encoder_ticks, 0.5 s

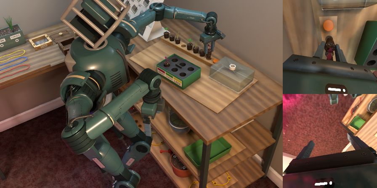R joints 126 60 -100 122 -64 98 -118, 344 -234 300, 0 0 -100, 0 100 0, 110. L joints 76 75 -83 71 -91 83 -50, 442 568 96, 1 0 -100, -71 -71 0, 33. Torso joints 386. Base. Camera 617 -1012 1191, -27 69 -67, 95 31 -7
3477,2733,905,3441,1317,3163,710,110,2916,2905,1105,2853,1011,2989,1481,33,386,0,0,2048

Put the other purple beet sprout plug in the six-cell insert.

3477,2733,905,3440,1317,3163,709,110,2940,3097,1143,3181,1027,3055,1620,31,387,0,0,2048
